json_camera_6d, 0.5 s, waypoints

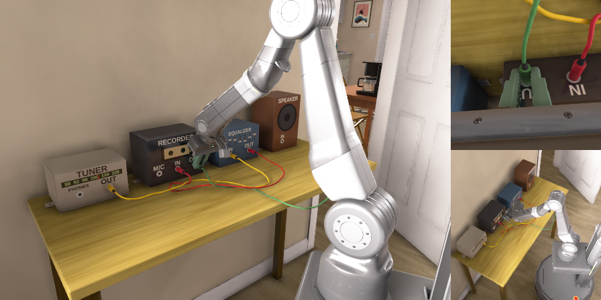R -88 44 1080, -33 67 66, -79 19 -58, 12. Camera 446, 1 -94 -33
{"arm": {"position": [-0.088, 0.044, 1.080], "rotation": [0.521, 0.714, -0.469, -0.789, 0.192, -0.584], "gripper": 0.012}}

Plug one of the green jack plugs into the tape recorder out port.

{"arm": {"position": [-0.089, 0.044, 1.081], "rotation": [0.526, 0.716, -0.459, -0.784, 0.199, -0.588], "gripper": 0.030}}
